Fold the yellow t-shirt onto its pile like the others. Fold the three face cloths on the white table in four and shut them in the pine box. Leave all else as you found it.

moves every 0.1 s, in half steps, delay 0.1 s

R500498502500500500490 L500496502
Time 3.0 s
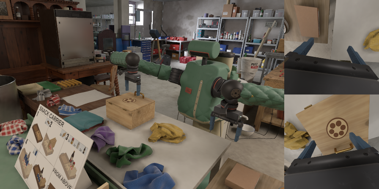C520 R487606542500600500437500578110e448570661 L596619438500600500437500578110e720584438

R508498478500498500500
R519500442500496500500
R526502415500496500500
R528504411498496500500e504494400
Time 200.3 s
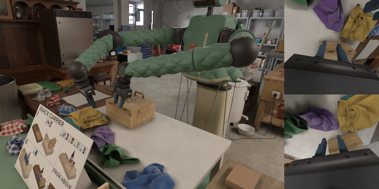C520 R437605486521595523439495579034e456525595 L472606490478595523430469564033e597521434

R540476505492500506500 L581486458492500492500
R540476505492500506500 L581486456492500492500
R540480507494500506500e498490500 L579486458492500492500e550488483
R540478505494500506500e500486496 L581486458492500492500e552480485
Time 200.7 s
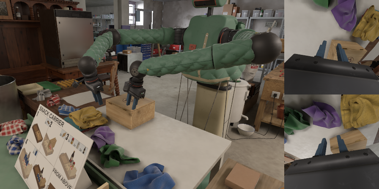C520 R446601487516597517439496579034e453521601 L490604480483597517429476566033e612517427

R540476505492500506500 L581486458492500492500e556484485
R542484507492500504500 L581490460494500492500e554498487
R548490511494500504500 L581494464494500494500e560500487
R552498513494500506500 L585500466494500494500e560500489
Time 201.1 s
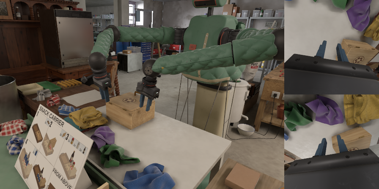C520 R455598488511599512439497579034e451516606 L508602471487598512428483567033e627512423

R554500515494500506500 L585500468494500492500e558502491
R556502515494500504500 L585502466494500492500e558500493
R556502515494500504500 L585502468494500492500
R554500515494500504500 L583500468494500494500
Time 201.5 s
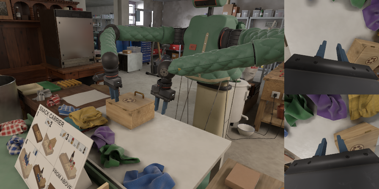C520 R467598490507599508439498579034e450514609 L526603463492599507427489567033e644511421

R554502515494500504500 L585502466494500494500
R554502515494500504500 L587502468494500492500e562500501
R554502515494500506500 L585502468494500492500
R554502517494500506500 L583500468494500494500
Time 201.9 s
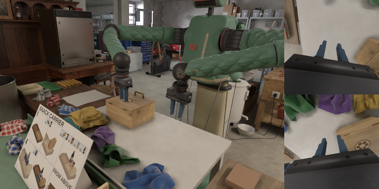C520 R479599493503600503439499579034e450513611 L545604455496600503427495568033e662511421

R550500515494500504500 L577500470496500494500
R530498509 L548500483
L516498496498500496500
hold
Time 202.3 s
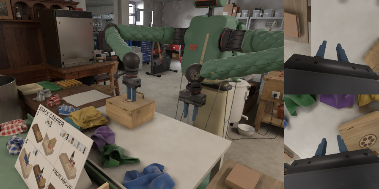C520 R488600495500600500439500579034e449513612 L558604450499600501427499568033e677512422

L498498504
hold
L502496504
R506494504
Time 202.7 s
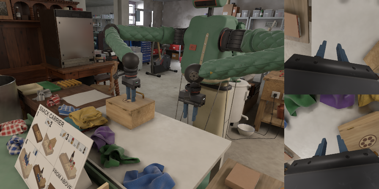C520 R487600495500600500439500579034e449513612 L558605450500600500427500568033e676512422

R504496506 L500496506
hold
R498498504
L500496504
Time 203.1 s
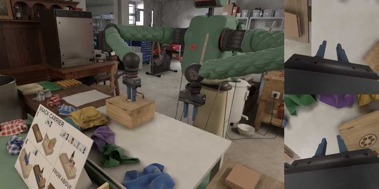C520 R488600495500600500439500579034e449513612 L558604450500600500427500568033e676512422

hold
R486498510498500500516
R453498529498498500500e493504526
R425500546
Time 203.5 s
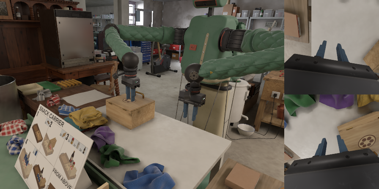C520 R485600496500600500439500579035e449513613 L558604450500600500427500568033e676512422

R415500550500498500500
R419504548500496500500
R419502546
R419500546500496502500e493508540
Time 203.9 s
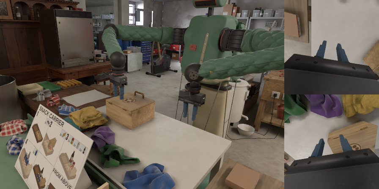C520 R467601506501600499437501578050e446514626 L558604450500600500427500568033e676512422

R419500546e495502538
R421502548500498500500
R417504550502496500500
R417500546
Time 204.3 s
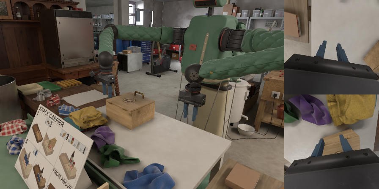C520 R449602516500600500435500576050e444514638 L558604450500600500427500568033e676512422

R419506546500498500500
R423516544500498500500
R423528540500498500500e500520510
R427540535e500524502 Le484498496
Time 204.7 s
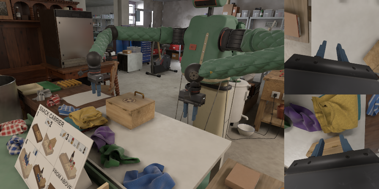C520 R431605525501600500434500575050e444516647 L558604450500600500427500568033e676512422

R425542536500498502500e498532500
R427540537498496502500e498526498
R427546539
R429542535500498500500
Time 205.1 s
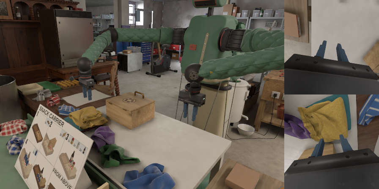C520 R415615532501600500432501574050e444520650 L558605450500600500427500568033e676512422

R435544531
R448556525500498502500
R470574517
R490572506
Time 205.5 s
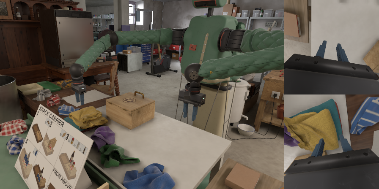C520 R402627538501600500431500573050e444527651 L558604450500600500427500568033e676512422

R498552504
R500532502
R502526502
R502528502
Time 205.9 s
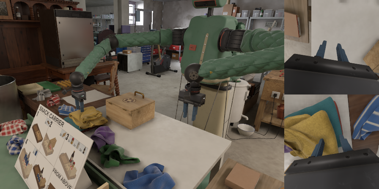C520 R401638538500600500431500573050e444533649 L558604450500600500427500568033e676512422

R502528502
R502522502e503518472
hold
L500498502
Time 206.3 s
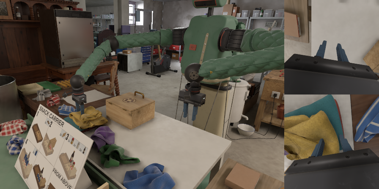C520 R401642538500600500431501573050e444536647 L558604450500600500427500568033e676512422

hold
R500508502
R502508502502500500497
R502508504
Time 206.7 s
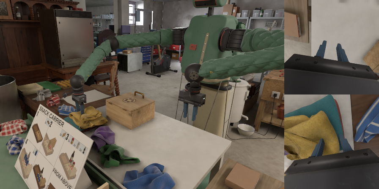C520 R401643538501600499431501573050e445536647 L558604450500600500427500568033e676511422

hold
hold
hold
hold
R500508504500500502497
